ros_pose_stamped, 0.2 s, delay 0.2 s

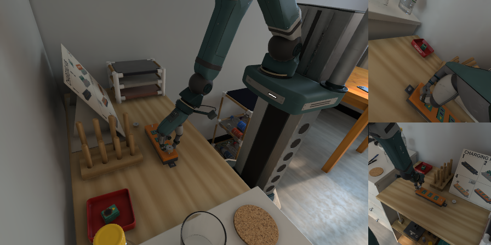R 549 97 842, 0 0 -100, 99 16 0, 10, tips 15 27 124, 16 60 125, 7 44 63. Camera 727 548 1298, -36 -73 -58, -92 39 8
pose: {position: {x: 0.5486, y: 0.0968, z: 0.8417}, orientation: {x: -0.647, y: -0.763, z: -0.001, w: 0.000}}
gripper: {position: 0.0104}
thumb: {thumb_x: 0.0155, thumb_y: 0.0268, thumb_z: 0.1240}
index: {index_x: 0.0163, index_y: 0.0600, index_z: 0.1248}
middle: {middle_x: 0.0068, middle_y: 0.0443, middle_z: 0.0634}

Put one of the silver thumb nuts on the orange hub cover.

pose: {position: {x: 0.5485, y: 0.0966, z: 0.8361}, orientation: {x: -0.642, y: -0.767, z: 0.005, w: -0.003}}
gripper: {position: 0.0000}
thumb: {thumb_x: 0.0163, thumb_y: 0.0388, thumb_z: 0.1211}
index: {index_x: 0.0179, index_y: 0.0483, index_z: 0.1209}
middle: {middle_x: 0.0068, middle_y: 0.0443, middle_z: 0.0633}
